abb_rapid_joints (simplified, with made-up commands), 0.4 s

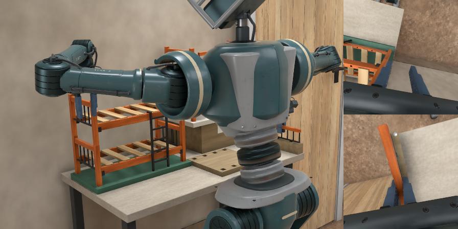R joints 93 81 -120 72 -81 64 -11, 377 -604 866, 0 0 -100, 0 100 0, 11. L joints 102 58 -91 103 -82 98 -134, 449 286 1080, 1 1 -100, 0 100 1, 40. Torso joints 433. Base. Camera -863 927 1406, 78 -58 -23, -61 -79 -4
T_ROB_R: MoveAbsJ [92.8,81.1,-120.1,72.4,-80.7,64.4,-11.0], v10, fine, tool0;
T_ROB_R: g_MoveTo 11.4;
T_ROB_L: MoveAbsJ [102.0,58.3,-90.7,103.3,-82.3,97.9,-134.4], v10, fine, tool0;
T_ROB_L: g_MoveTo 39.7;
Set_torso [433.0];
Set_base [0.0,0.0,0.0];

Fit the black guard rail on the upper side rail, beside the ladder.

T_ROB_R: MoveAbsJ [95.4,82.8,-118.2,74.5,-82.9,68.4,-9.9], v60, fine, tool0;
T_ROB_R: g_MoveTo 0.1;
